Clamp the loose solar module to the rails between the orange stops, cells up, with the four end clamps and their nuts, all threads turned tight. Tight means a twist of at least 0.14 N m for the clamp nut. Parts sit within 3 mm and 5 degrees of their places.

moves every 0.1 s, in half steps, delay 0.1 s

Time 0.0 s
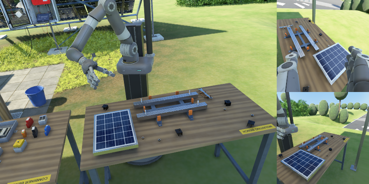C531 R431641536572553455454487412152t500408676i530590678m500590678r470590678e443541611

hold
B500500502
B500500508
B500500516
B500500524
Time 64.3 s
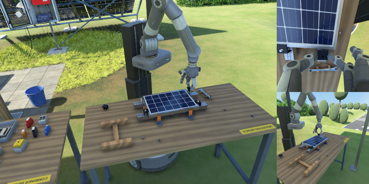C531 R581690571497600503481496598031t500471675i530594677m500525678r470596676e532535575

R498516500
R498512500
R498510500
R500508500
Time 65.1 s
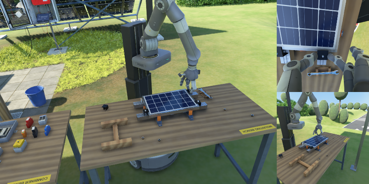C531 R580694571497600503480496598031t500471675i530594677m500525678r470596676e536538572

hold
R500504500501502496500
R498508500501502494500t500505499m500492498r500499500
R498508500502500491500t500502499m500497499
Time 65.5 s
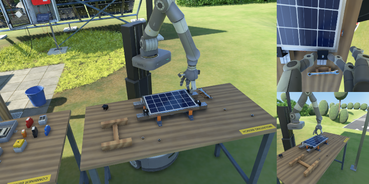C531 R580695571499600504481496598031t500471675i530594677m500525678r470596676e536538572

R500508500502498491500t500499500m500501500r500501500
Rt500498500m500502500r500501500
Rt500496500m500503500
Rt500496500m500503500
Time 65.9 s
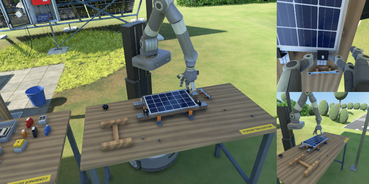C531 R580696571503600505480496598035t500470675i530594677m500528678r470596676e534539571

hold
R498496500i500514493m500503500r500513493
R500482500i500517491r500517490
R501464498500500498500i500521487r500520487
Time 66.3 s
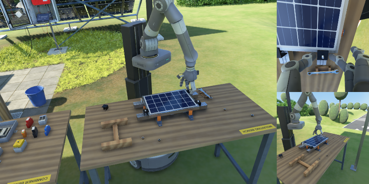C531 R580696571503600505480496598041t500466675i530600674m500531678r470601673e534538571

R510442489495502495500i500518487m500501500r500516489
R524422480489502490500i500514490r500512491
R542410470487500487500i500509493r500508493
R556408458484500485500i500504496
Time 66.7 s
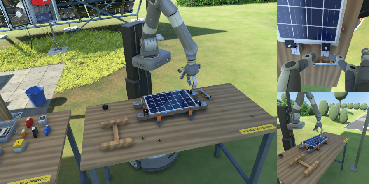C531 R584681568508600499481503598042t500466675i530622659m500532678r470621660e526531579

R567414445482500484500r500503497
R575424441481500482500i500502498
R575446443484500483500i500505496
R566468450486502485500i500505496
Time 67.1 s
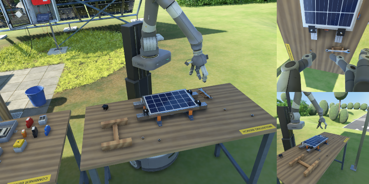C531 R599663556520597486483518597042t500466675i530621661m500532678r470624657e521525591

R549492462489502488500
R531506476492500494500
R514508491
R503504497
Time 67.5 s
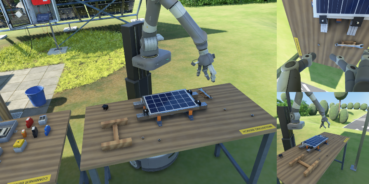C531 R609662549526594480484525596042t500466675i530624658m500532678r470624657e525527589

hold
hold
B500500499
B500500495
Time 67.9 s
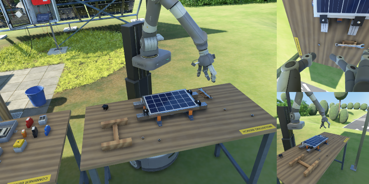C531 R609662549527594479485525595042t500466675i530623658m500532678r470624657e526527589

B500500489
B500500483
B500500478
R498500499 B500500473
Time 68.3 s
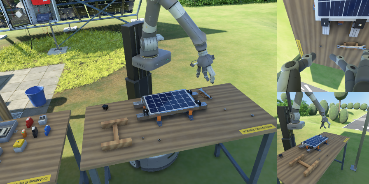C531 R605662544526594478489526596042t500466675i530623658m500532678r470624657e524527587

B500500468
B500500463
B500500458
B500500453
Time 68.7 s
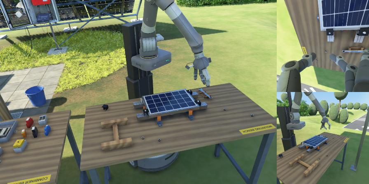C531 R593662533523594475500525597042t500466675i530623658m500532678r470624657e518527585

R500500498 B500500449
B500500445
B500500441
B500500437
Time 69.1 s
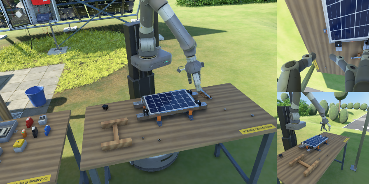C531 R577662520519594472514525596042t500466675i530623658m500532678r470624657e511527583

B500500433
R498500500 B500500430
B500500427
B500500424
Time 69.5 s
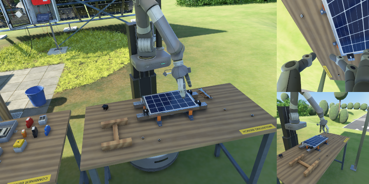C531 R548662505512594469536525590042t500466675i530623658m500532678r470624657e497527582

B500500422
B500500420
B500500418
B500500416
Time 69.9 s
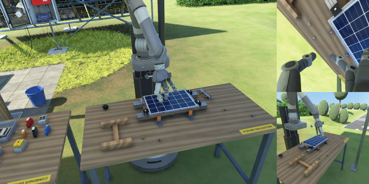C531 R519662498505594467554525580042t500466675i530623658m500532678r470624657e487527583

B500500415
B500500415
B500500415
B500500415
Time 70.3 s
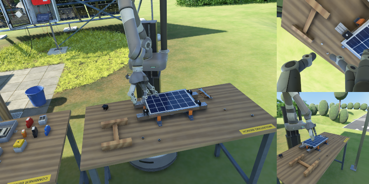C531 R478662498495594467575525561042t500466675i530623658m500532678r470624657e471527590

B500500415
B500500416
B500500417
B500500419
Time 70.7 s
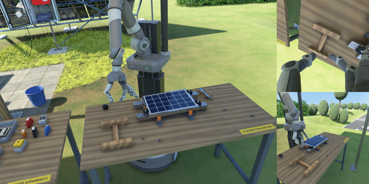C531 R447662507488594469587525543042t500466675i530623658m500532678r470624657e463527597

B500500421
B500500423
B500500425
B500500427
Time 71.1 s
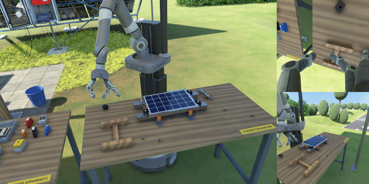C531 R418662523481594472595525521042t500466675i530623658m500532678r470624657e454527607

B500500431
B500500435
B500500439
B500500442
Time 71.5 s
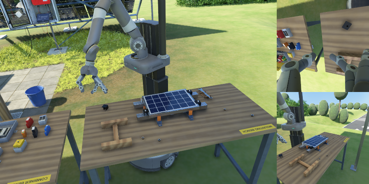C531 R396662543476594477597525501042t500466675i530623658m500532678r470624657e449527617

B500500446
B500500451
B500500456
B500500460
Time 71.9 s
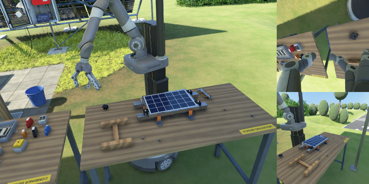C531 R382662560472594481596525485042t500466675i530623658m500532678r470624657e447527626

R501500498 B500500465
B500500470
B500500476
B500500481
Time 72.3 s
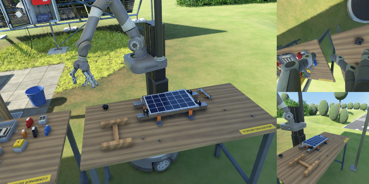C531 R375662573470594484594525475042t500466675i530623658m500532678r470624657e446527632

B500500486
B500500492
B499500497
R501498498 B491500500
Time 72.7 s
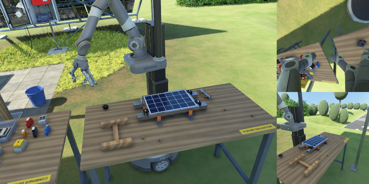C531 R373662577470594485593525472042t500466675i530623658m500532678r470624657e446527634

B478500501
B464500501
B453500500
B445500500
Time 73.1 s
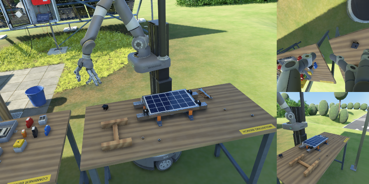C531 R384662580470594485593525472042t500466675i530623658m500532678r470624657e454527637

R500500502 B442500501
B442500501
B445500501
B453500500
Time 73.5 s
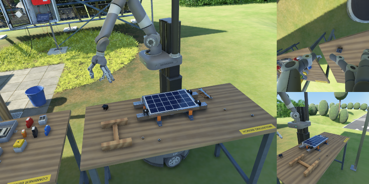C531 R411662590470594485593526472042t500466675i530623658m500532678r470624657e483527647

B464500500
R496502499500500500500 B478500500
B492500501
B499500508
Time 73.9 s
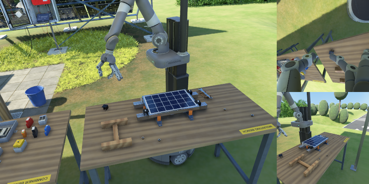C531 R422662593469594485592526472042t500466675i530623658m500532678r470625657e494527650

B501500520
R501500498 B500500534
R503498497 B500500546
R501500498 B500500556
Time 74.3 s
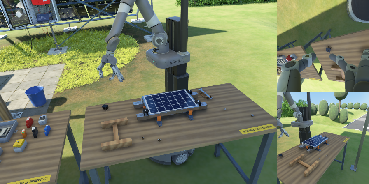C531 R426662584471594483594526479042t500466675i530623658m500532678r470624657e493527647

B500500564
R502500500 B500500570
B500500574
B500500575
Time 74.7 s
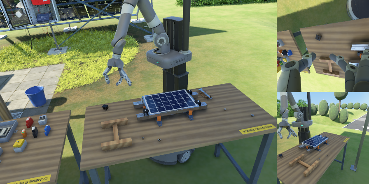C531 R442662560475594477597526498042t500466675i530623658m500532678r470624657e495527637

B500500573
B500500568
B500500562
B500500553
